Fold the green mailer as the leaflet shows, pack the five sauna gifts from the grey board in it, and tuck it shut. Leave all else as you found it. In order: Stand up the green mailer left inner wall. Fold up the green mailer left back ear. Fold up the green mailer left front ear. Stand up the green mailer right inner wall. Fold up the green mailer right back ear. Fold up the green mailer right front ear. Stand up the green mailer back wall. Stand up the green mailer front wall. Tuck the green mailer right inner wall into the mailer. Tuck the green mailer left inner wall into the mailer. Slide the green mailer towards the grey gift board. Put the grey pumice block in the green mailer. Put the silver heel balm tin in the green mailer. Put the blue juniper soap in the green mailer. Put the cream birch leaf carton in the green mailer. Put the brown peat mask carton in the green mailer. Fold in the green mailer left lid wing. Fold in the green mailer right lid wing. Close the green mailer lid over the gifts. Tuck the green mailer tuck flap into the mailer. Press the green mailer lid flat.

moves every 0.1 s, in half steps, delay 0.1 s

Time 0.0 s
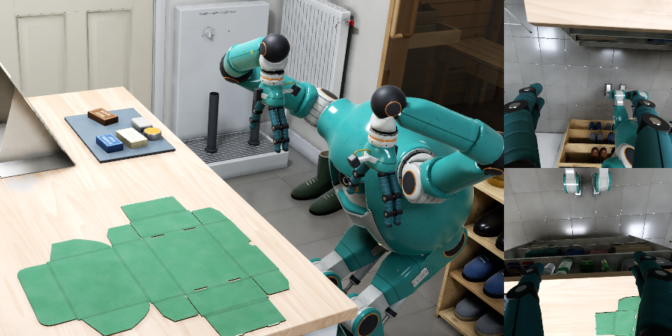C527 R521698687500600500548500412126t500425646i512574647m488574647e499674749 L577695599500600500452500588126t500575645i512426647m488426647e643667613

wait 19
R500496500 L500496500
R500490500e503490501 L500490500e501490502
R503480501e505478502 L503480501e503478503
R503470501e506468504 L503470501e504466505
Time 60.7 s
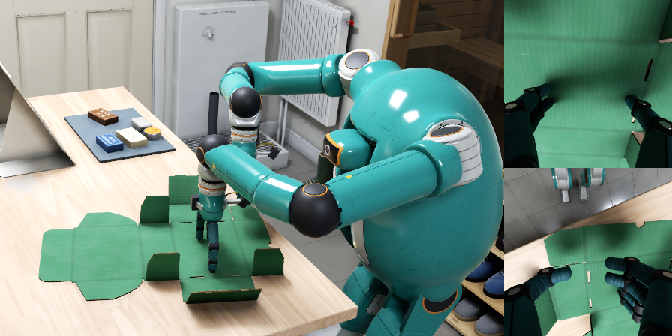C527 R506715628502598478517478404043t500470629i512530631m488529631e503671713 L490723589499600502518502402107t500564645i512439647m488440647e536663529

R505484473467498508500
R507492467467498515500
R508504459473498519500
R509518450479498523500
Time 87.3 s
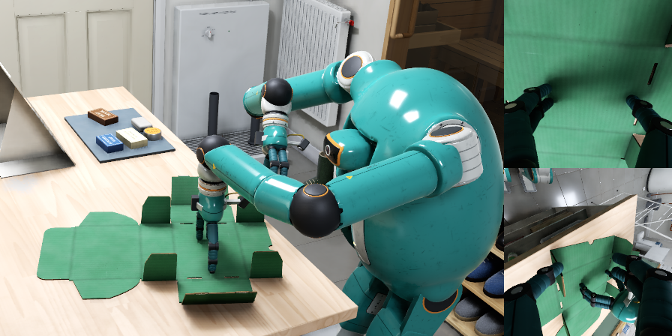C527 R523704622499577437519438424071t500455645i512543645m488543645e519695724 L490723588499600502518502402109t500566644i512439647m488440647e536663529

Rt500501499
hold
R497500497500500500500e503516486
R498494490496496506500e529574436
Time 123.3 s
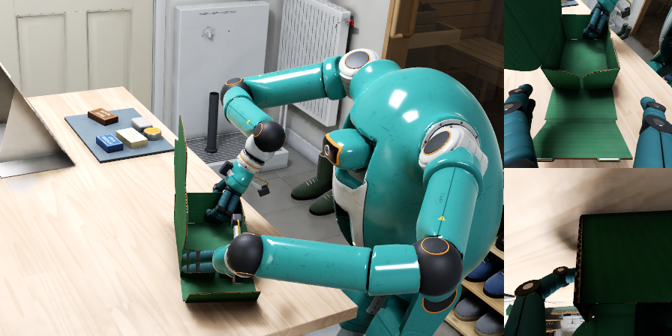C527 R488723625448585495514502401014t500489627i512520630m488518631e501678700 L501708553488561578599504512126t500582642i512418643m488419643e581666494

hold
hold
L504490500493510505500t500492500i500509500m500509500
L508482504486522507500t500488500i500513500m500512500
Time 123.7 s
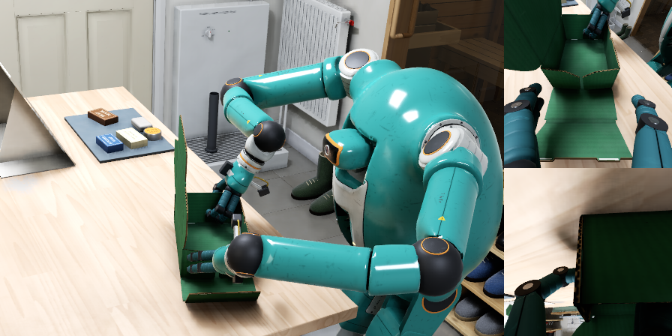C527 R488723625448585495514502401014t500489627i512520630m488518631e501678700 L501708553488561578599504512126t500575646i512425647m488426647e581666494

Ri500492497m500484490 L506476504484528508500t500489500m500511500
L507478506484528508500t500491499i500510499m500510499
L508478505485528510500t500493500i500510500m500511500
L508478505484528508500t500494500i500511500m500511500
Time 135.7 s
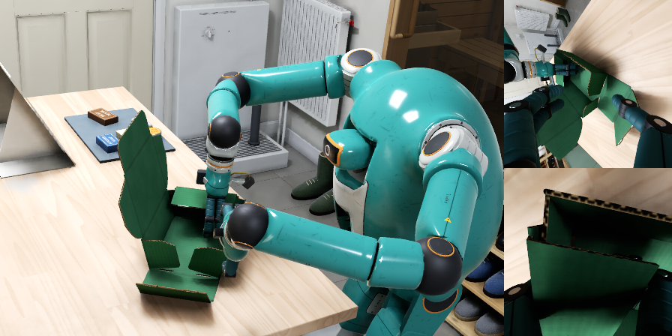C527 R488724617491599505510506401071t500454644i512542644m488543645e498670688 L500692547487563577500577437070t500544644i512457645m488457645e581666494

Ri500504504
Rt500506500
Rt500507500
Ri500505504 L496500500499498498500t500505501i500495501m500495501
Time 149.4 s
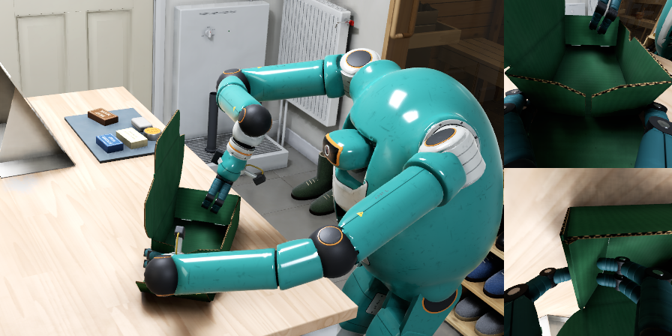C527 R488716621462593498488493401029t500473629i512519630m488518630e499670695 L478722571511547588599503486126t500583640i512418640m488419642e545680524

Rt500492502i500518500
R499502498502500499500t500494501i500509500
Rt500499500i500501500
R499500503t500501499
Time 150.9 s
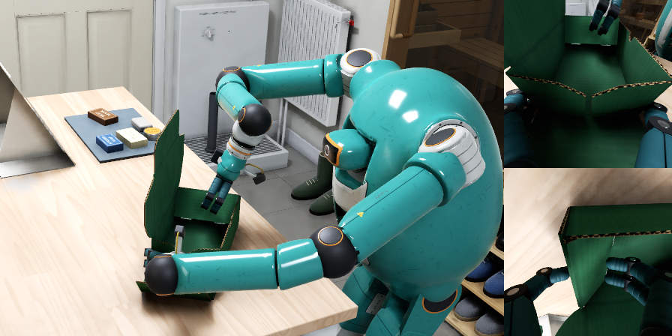C527 R488715622462593499488494401045t500468630i512531631m488530631e498669695 L479722572511547588599503486126t500583640i512418641m488420643e545680523

Lm500523507
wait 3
L503502501
R498498501
Li500518507m500522507
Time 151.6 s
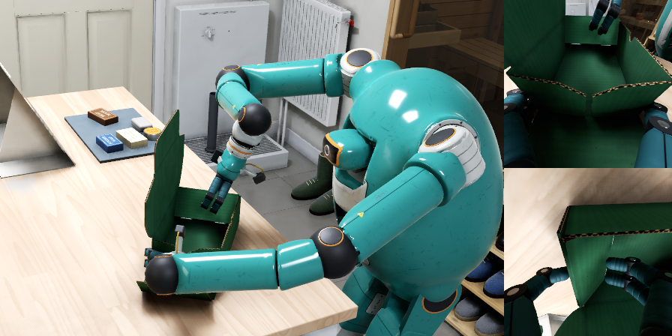C527 R488715622462593499488494401045t500468630i512531631m488530631e498668695 L479722572511547588599502486126t500583640i512419641m488420643e545680523

hold
hold
R501506504503502503500t500507500i500495500m500495500
R503510507504502505500
R503512507507502506500i500495500m500495500e498496494
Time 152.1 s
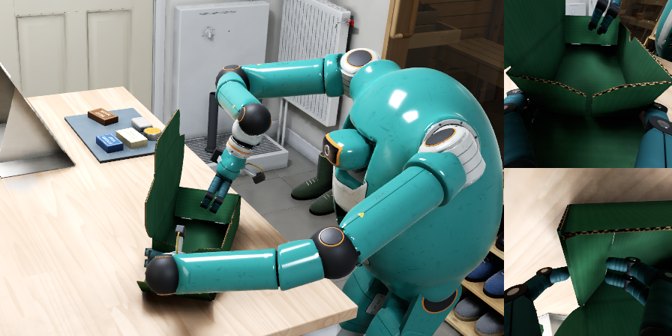C527 R487715622462592500487494401045t500468630i512531631m488530631e498668695 L479722572511547588599503486126t500583640i512419641m488420643e546680523

R501514508507502506500i500498500m500495500e497488493
R501514508507502506500t500502500i500501500m500495500e497486493
R501512508507502506500i500501500m500495500e497488493 Li500519507m500521507
R501512508507502506500t500502500m500495500e496488491
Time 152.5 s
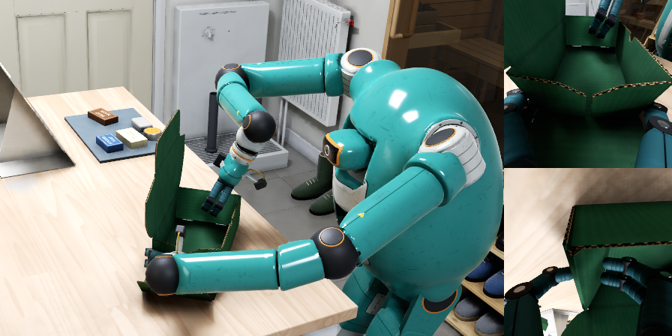C527 R488718624457590505486499401033t500475630i512527631m488523631e498666694 L479722572511547588599503486126t500583640i512419641m488420643e546680523

R501514508507502506500t500503500m500499500e496488491
R500514506505502507500t500503500e496488491
R500512506503502507500t500503500m500501500e497490493
R502510506503500507500t500503500
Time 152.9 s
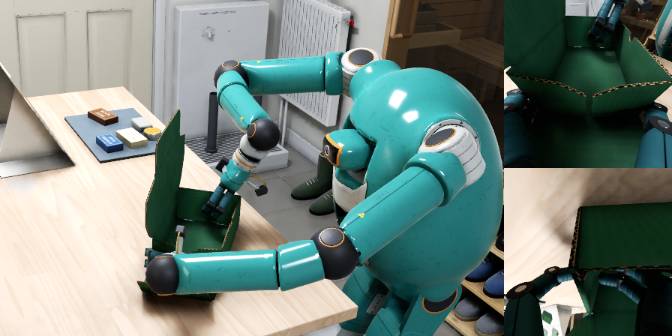C527 R488721626453588510484502401030t500478630i512528631m488521631e497663692 L479722572511547588599503486126t500583640i512419641m488420643e546680523

R501510504501500508500 Lm500520506
Rt500502499
Rt500502499
hold
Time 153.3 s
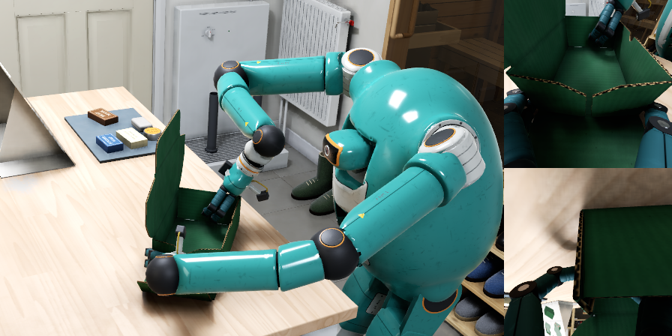C527 R488722626448585510484502401028t500481630i512528631m488523631e497663691 L479722572511547588599503486126t500583640i512419641m488420642e546680523

Rt500502500
hold
Lm500519506
Rt500496500 L500500500
Rt500502497i500495498m500494497
Rt500508494i500490496m500489495
Rt500513492i500487495m500486494
hold
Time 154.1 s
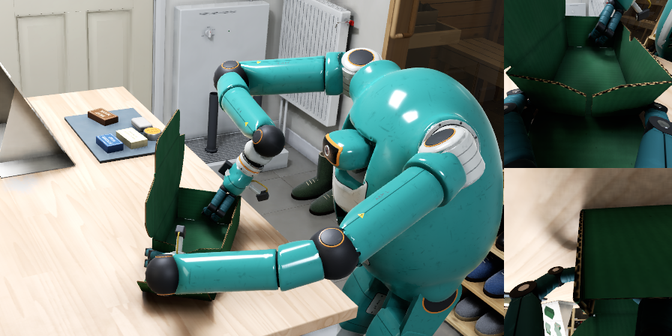C527 R488722626448585510484502401021t500484627i512524629m488520630e497664691 L479722572511547588599503486126t500583640i512419641m488420642e546680523

R501500502t500507497i500492498m500490496 Li500518507m500518506
R500500500t500507498m500491496
Ri500495499m500490496
Rt500508498i500494499m500489496
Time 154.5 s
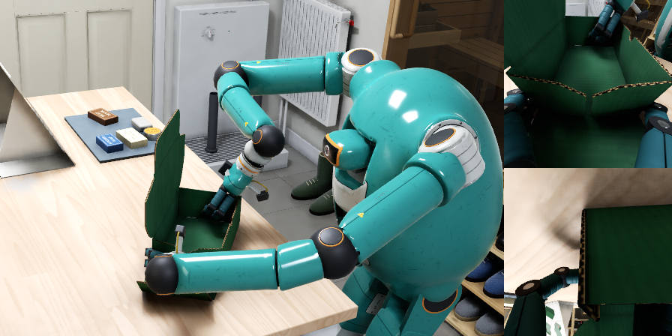C527 R488722627448585511484502401007t500491624i512516627m488515629e497664691 L479722572511547588599502486126t500583640i512419641m488420642e545680523

Rt500509497i500493498m500488495
Rm500487494
Rt500510496i500492497
Rm500486493 Lm500517506
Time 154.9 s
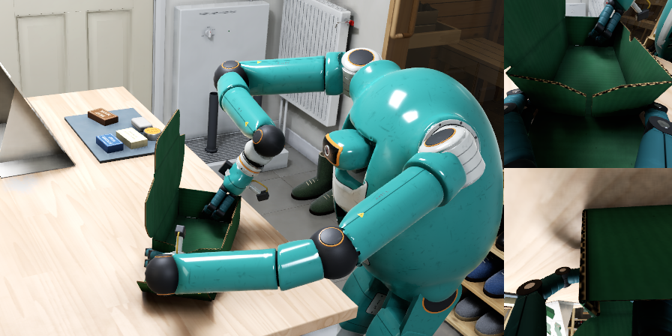C527 R488722627448585511484502401006t500492625i512514628m488514630e497663691 L479722572511547588599502486126t500583640i512419641m488420642e545680523

Ri500492496 L503500501
R496504501500496500500t500510495 L505500502499496498500
R493504505500492500500 L510500503499492498500
R493504505500490500500 L514500503499490498500
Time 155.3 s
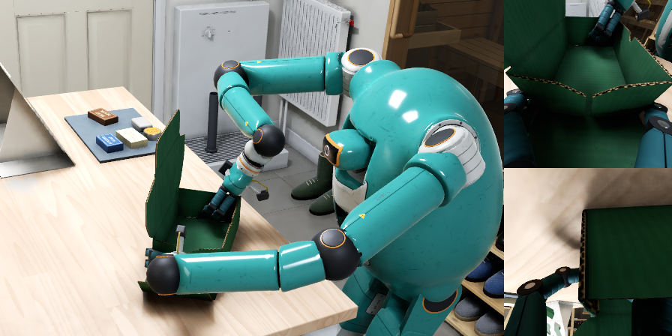C527 R488722627448585510485502401005t500492626i512514628m488513631e497663692 L479722572510547588599502488126t500583640i512419641m488420642e547681521

R489506506500486500500 L518500502499486498500
R488506507500482500500 L523500504499482498500
R488506509500482500500 L526502505499482498500m500516506
R486508507500480500500 L526502505499480498500
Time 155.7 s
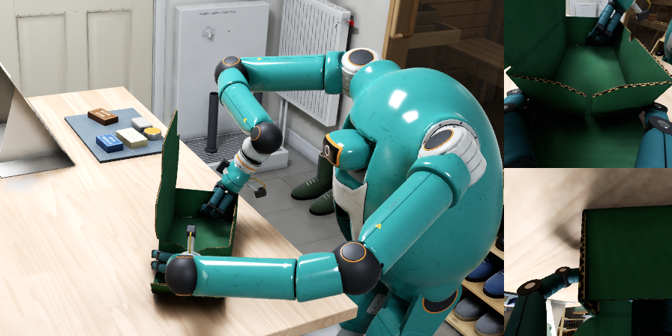C527 R486722628447585506493502400005t500492626i512513628m488513630e497662696 L482722573502547588600503496126t500583640i512419641m488420642e556682513

R484508508500480500500 L526500507499480498500
R486508507499480498500 L524500508501480497500
R487510505501482497500 L522500509501482497500
R489510504502484499500 L520500507499484498500
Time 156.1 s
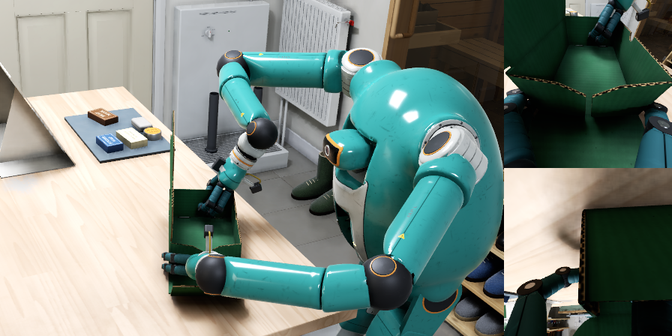C527 R483722630446584497508502400005t500492626i512513628m488513630e498660703 L488722574489547587599503511126t500583640i512419641m488420642e567683505

R491510504500488500500 L515500505499488498500
R493510503500492500500 L508500505501492497500e515490488
R494512500500494500500 L503500503501494497500m500515505
hold
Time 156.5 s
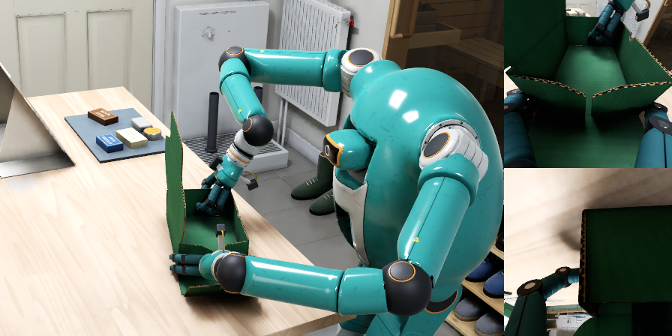C527 R482723630447584492519502402005t500492626i512513628m488513630e499659707 L492722575480547586598503522126t500583640i512419641m488420642e574682501

R497512499501500497500
L498500501
hold
Lt500489505i500509504m500507503
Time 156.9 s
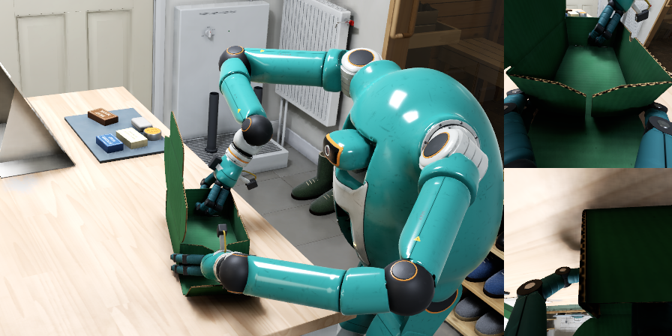C527 R481723630447585491521502402005t500491626i512513628m488513630e499659707 L493722576478547586597503523126t500583640i512419641m488420642e574681501

Lt500501500i500500501m500501500
Lt500502499i500499499m500499499
Lt500502498i500498498m500497498
Lt500503497i500497497m500496497
Lt500508493i500490494m500489493
Lt500516487i500482490m500482489
Lt500513489i500485491m500484490
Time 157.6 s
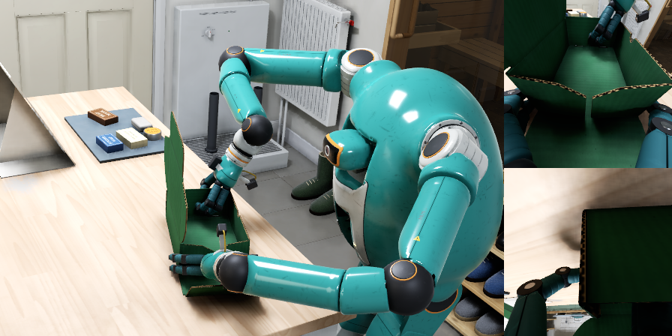C527 R481723630447585491521502402005t500491626i512513628m488513630e499659707 L493722576479547586597502523126t500589636i512413637m488414639e574681501

Lt500509493
Li500497498m500496497
hold
hold
L502500493498504501500
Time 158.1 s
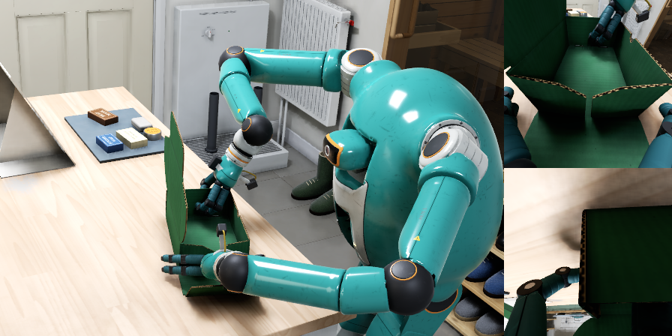C527 R481723630447585491521502402005t500491626i512513628m488513630e499659707 L493722576479547586597502523126t500602626i512399629m488399630e574681501

L509496484495508504500m500499499
R498510501 L514488475491510505500
L516478468486508503500
L515464460485502499500
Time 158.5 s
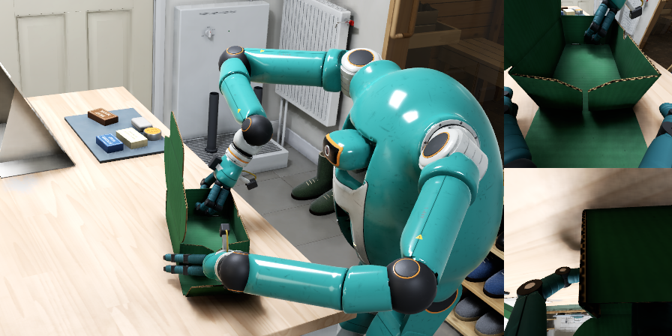C527 R481723630447585491521502402005t500491626i512513628m488513630e499659707 L495721573482550585598505518126t500602625i512398629m488399629e575679500

L518452451485500495500
L515452449488500496500
L511458455490500497500
L508472469492500496500
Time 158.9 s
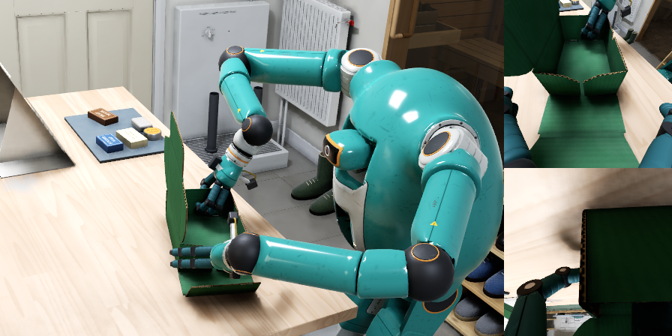C527 R481723630447585491521502402005t500491626i512513628m488513630e499659707 L499712563483559579598505517126t500602625i512398629m488399629e579668495

hold
L499498498
hold
hold
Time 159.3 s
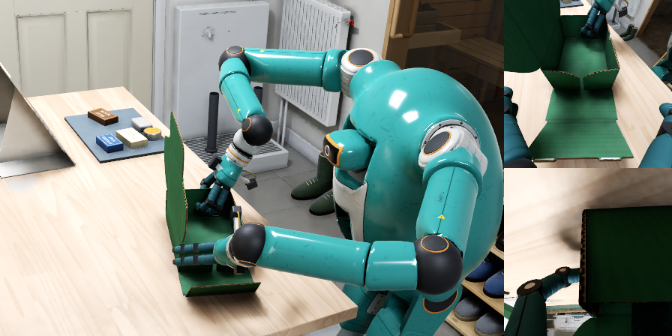C527 R481723630447585491521502402005t500491626i512513628m488513630e499659707 L500708559484562577598504517126t500602625i512398629m488399629e581665494

hold
hold
L497502499
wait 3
Lt500499501i500501501m500500501
Lt500493507i500508506m500507505
Lt500483514i500518512m500517512
Lt500476517i500524515m500525515
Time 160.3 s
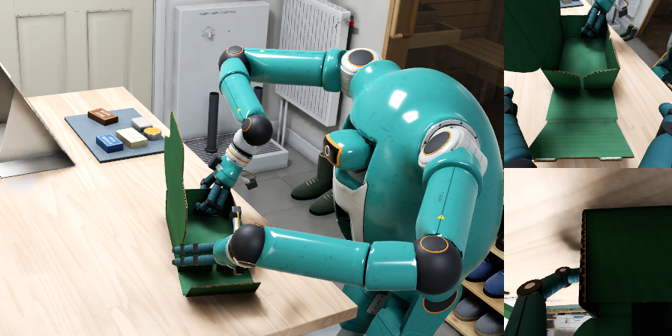C527 R481723630447585491521502402005t500491626i512513628m488513630e499659707 L500708559484562577598504517126t500601627i512399630m488399630e581665494

Lt500479515i500522513m500521513
Lt500487509m500514508
Lt500494504
hold
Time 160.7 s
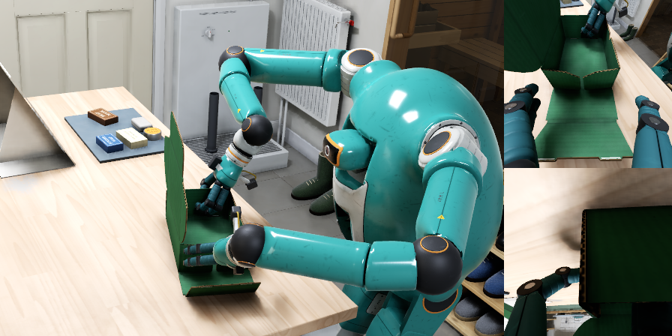C527 R481723630447585491521502402005t500491626i512513628m488513630e499659707 L500708559484562577598504517126t500578645i512423645m488423645e581665494

Lt500499500
L498496501496506501500t500491500i500508500m500509500
L501486504491516504500t500488500i500512500m500512500
L506480504486524507500m500511499
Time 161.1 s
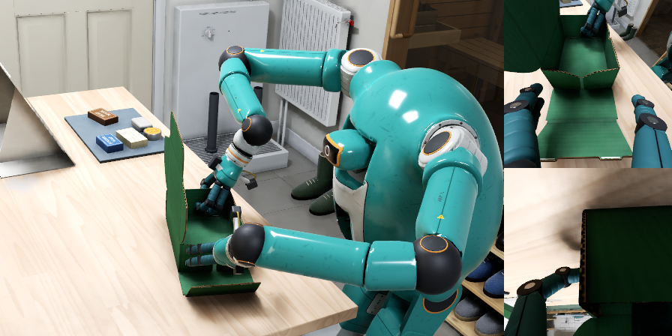C527 R481723630447585491521502402005t500491626i512513628m488513630e499659707 L500708559485563577599505515126t500574646i512428647m488427647e580665494

L506478504484528508500t500492499i500510499m500510499e477476507
L506478504483528506500t500494499i500510499m500511499
L506476504484526508500t500494499i500511499m500512500
L507478506484526508500t500494500i500512500m500513500
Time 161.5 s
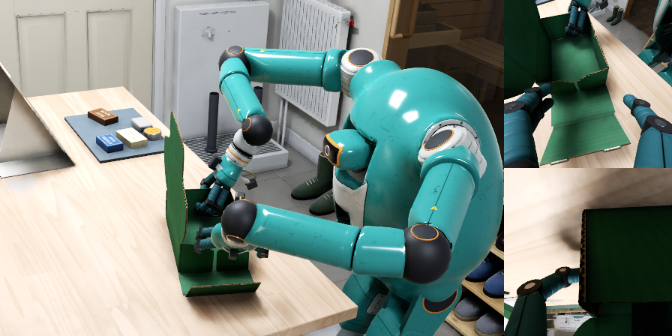C527 R481723630447585491521502402005t500491626i512513628m488513630e499659707 L501704560494570572599511497104t500562646i512441647m488441646e575660496

L507478506483528506500t500493500i500513497m500513496
L505480507483528506500t500492500i500513492m500513492
Rt500511495i500492495m500486492 L502482510484526508500t500492500i500513487m500514485
L497484516484526508500t500491499i500512487m500512488
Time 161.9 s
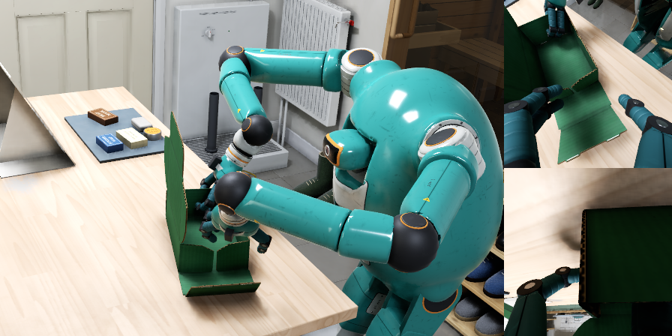C527 R481723630447585491521502402005t500491626i512513628m488513630e499659707 L504698561505579561595515473077t500553646i512458644m488459643e570657498

L495486521484528508500t500491495i500511491m500511492
L491490527483528506500t500490492i500511496m500510497
L485496533483526506500t500490488i500510499m500506499
L480498537484526508500t500488488i500505500m500506500
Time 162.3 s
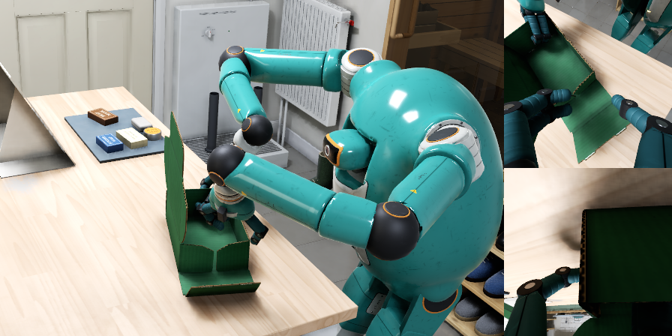C527 R481723630447585491521502402005t500491626i512513628m488513630e499659707 L503695565511587549586516452052t500542642i512472631m488473631e562654502

L481498539484528508500t500490492i500504500m500504500
L481500539484528508500t500492496
L479500540484526508500t500494499
L479500542484526508500t500495500e454482547
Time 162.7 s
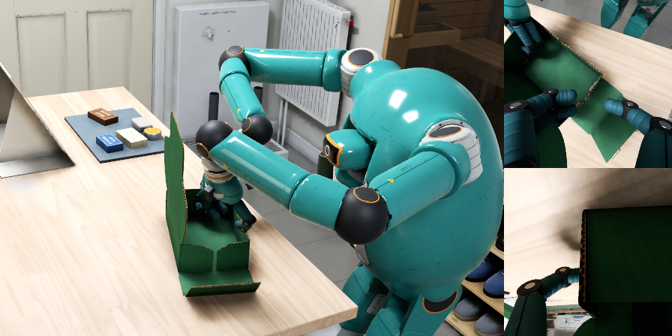C527 R481723630447585491521502402005t500491626i512513628m488513630e499659707 L499695573515593535573513433033t500529630i512478631m488479631e550653510

L479500542484526508500t500496499
L478500543484526508500t500495498i500502499m500502499
L477502547484526508500t500499499i500501499m500501499
L472504555484526508500t500499500i500499500m500499500
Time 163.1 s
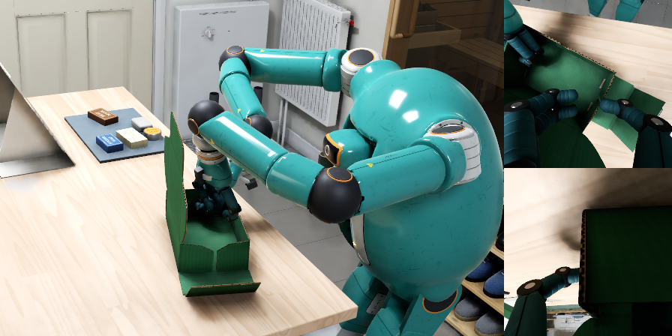C527 R481723630447585491521502402005t500491626i512513628m488513630e499659707 L495695581515597522560509420028t500524629i512479631m488479631e541650521

L466510564484526508500t500500501i500499500m500499500
L462514574484526508500
L459518579486524507500
L458518582488522507500
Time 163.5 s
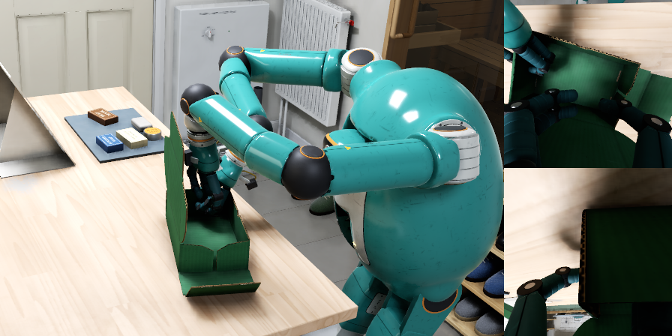C527 R481723630447585491521502402005t500491626i512513628m488513630e499659707 L487697596512599505540500408026t500523629i512479630m488479630e530648538

L456518583488520507500e474490608
L460518575488518507500
L466514564489516506500
L476510543493512505500
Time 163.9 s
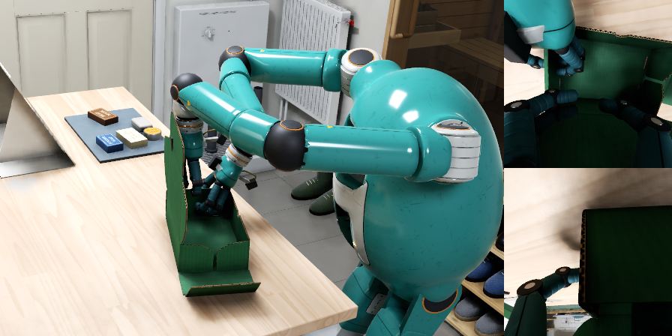C527 R481723630447585491521502402005t500491626i512513628m488513630e499659707 L478701613508600494526492404026t500522629i512479630m488479630e524647562

hold
L496502501
L499502498501500502500
hold
